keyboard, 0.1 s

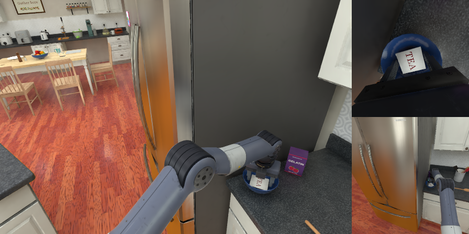R 299 661 601, 10 98 19, 89 0 -45, 71. Camera 696, -3 50 86, 100 6 0

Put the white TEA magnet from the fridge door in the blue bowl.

> r6 z10
